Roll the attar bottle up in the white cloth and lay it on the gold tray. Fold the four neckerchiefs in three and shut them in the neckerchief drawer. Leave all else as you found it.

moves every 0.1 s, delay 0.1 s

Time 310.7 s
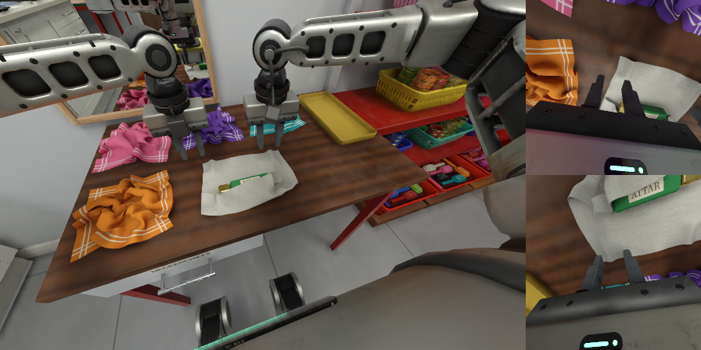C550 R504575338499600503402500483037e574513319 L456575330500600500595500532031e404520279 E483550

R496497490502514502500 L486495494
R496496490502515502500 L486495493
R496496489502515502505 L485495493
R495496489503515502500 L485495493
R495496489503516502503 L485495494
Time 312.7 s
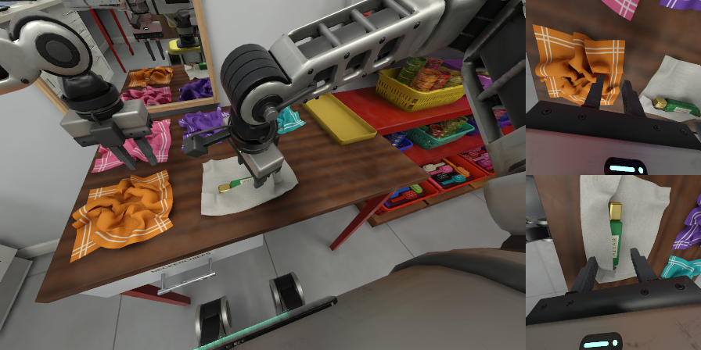C550 R493573311491596528451472582059e564504320 L434570317500600500595500531031e387519262 E483550

R494506488502514506500 L497500495
R495506490501512505500 L498500496
R497507492501509504500 L498500497
R498508495501505502500e492500501 L498500498
R499509497501503501500
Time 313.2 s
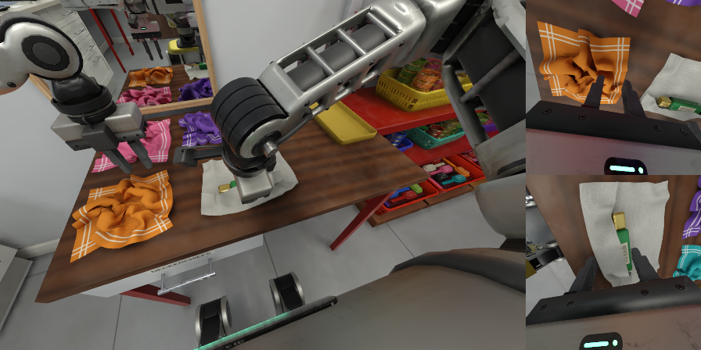C550 R490577307489594532469466589059e559505321 L433570315500600500595500532031e386519260 E483550

R500514499 L500500499
R500519500
R500520500
R500517500
R500510500
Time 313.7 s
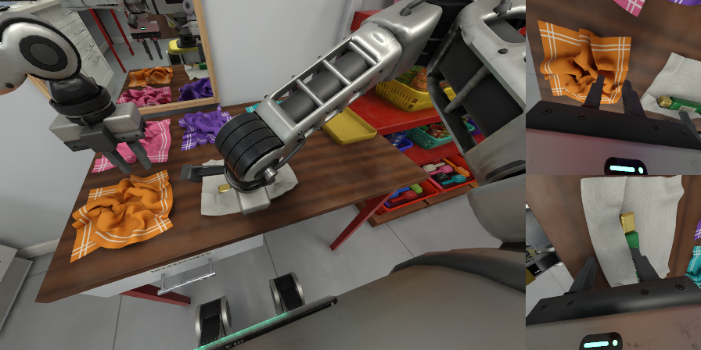C550 R490586306489594533471465589059e555510322 L432570314500600500595500531031e385519260 E483550

hold
hold
R499500503
R498499507
R497498509
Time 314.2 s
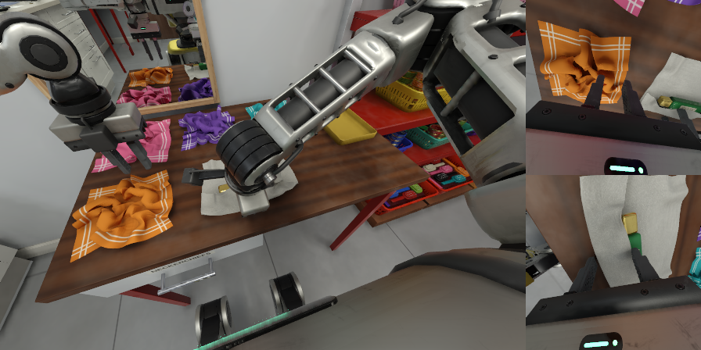C550 R490586307489594533471465589059e555511322 L432570314500600500595500531031e385519260 E483550

R497497510
R497496511
R497496511
R496496510
R496495510
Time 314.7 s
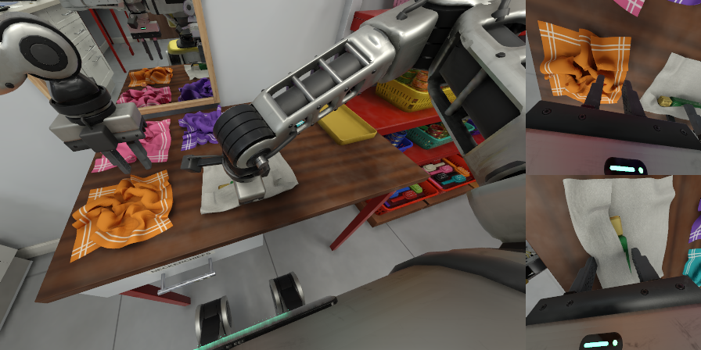C550 R488585313489594533471466589059e557510322 L432570314500600500595500531031e385519260 E483550

R497495510
R497495509
R497495507
R498495507
R498496507
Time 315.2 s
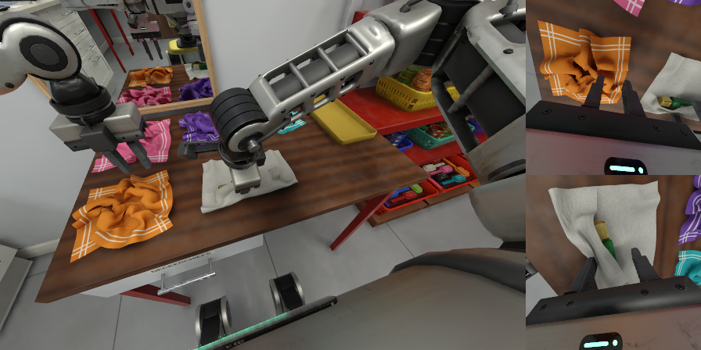C550 R486582317489594533471465589059e558509322 L432570314500600500595500531031e385519260 E483550

R498497507
R497498507
R498499507
R498500505
hold
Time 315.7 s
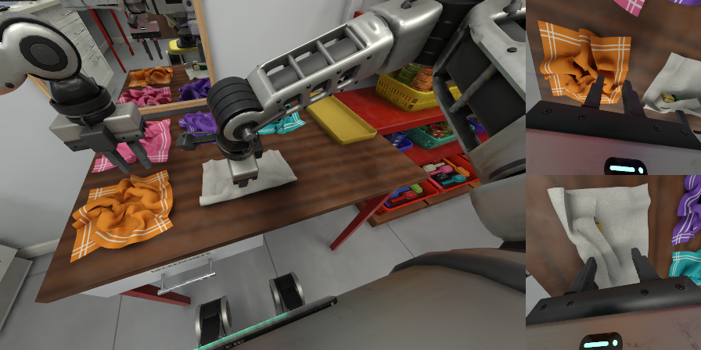C550 R485581321489594533471465589059e558509322 L432570314500600500595500531031e385519260 E483550

hold
hold
R499500503
R498500506e499497499
R498500508
R497500509
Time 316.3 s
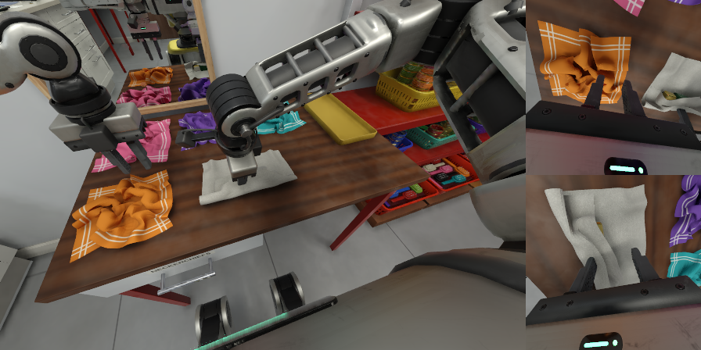C550 R485580323489594533471466589059e558508322 L432570314500600500595500531031e385519260 E483550

R497500510
R497501510
R497501509
R498500508500500500500
R499500505499500500500
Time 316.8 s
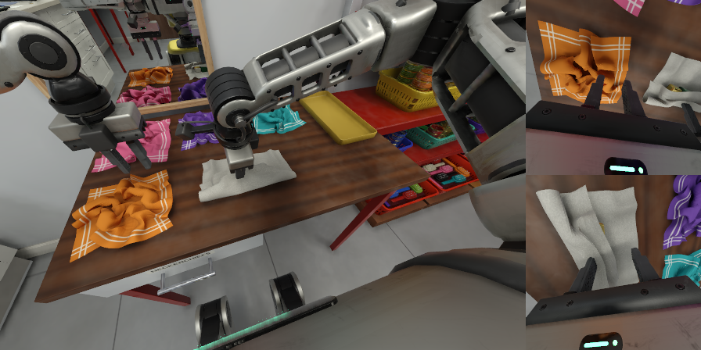C550 R483580328489594532471466589059e558509322 L432570314500600500595500531031e385519260 E483550

R500499502498500499500
R504495495493500497500
R507491489488500496500
R509488488486500496500
R508489488486500496500
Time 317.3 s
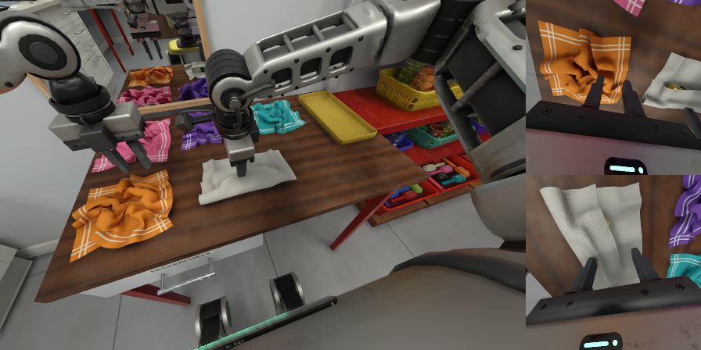C550 R486577325494598518469481593059e559509321 L432570314500600500595500531031e385519260 E483550

R505493492491500497500
hold
R500500500
hold
R500500499500500500514
R503501493498500499500
